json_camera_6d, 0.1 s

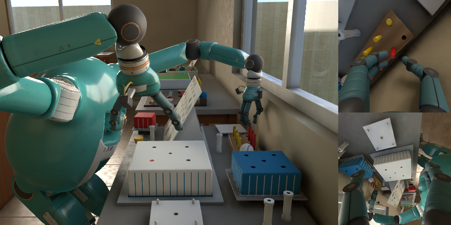R -53 25 689, 10 77 63, -98 -3 20, 126, tips 0 -75 146, 12 74 147, -12 74 147. L 335 35 1245, 1 97 25, 82 -15 55, 29, tips 0 24 146, 12 -22 147, -12 -23 146. Base. Camera 474, -2 -97 -26
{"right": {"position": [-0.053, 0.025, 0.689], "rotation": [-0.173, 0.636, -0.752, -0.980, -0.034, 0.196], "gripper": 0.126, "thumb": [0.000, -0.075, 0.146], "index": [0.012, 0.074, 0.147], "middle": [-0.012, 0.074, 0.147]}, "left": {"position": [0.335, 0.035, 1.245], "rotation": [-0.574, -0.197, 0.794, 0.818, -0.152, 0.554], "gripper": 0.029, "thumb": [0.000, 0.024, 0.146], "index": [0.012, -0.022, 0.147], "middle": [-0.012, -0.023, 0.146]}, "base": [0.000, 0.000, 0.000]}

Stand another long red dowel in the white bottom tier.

{"right": {"position": [-0.052, 0.025, 0.689], "rotation": [-0.173, 0.636, -0.752, -0.980, -0.035, 0.197], "gripper": 0.126, "thumb": [0.000, -0.075, 0.146], "index": [0.012, 0.074, 0.147], "middle": [-0.012, 0.074, 0.147]}, "left": {"position": [0.335, 0.048, 1.246], "rotation": [-0.574, -0.198, 0.794, 0.819, -0.152, 0.554], "gripper": 0.019, "thumb": [0.000, 0.019, 0.146], "index": [0.012, -0.017, 0.147], "middle": [-0.012, -0.019, 0.146]}, "base": [0.000, 0.000, 0.000]}
